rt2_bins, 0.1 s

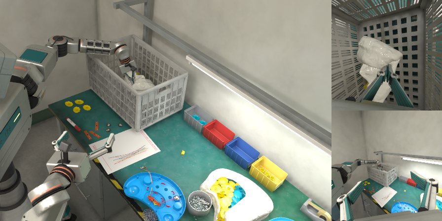R 479 -119 610, 12 98 -13, 98 -9 20, 144. L 487 792 164, 28 13 -95, -84 -45 -31, 0. Camera 710 -816 1346, 0 76 -65, 99 8 9

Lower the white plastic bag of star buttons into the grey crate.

0 128 128 128 128 128 128 0 128 128 128 128 128 128 255
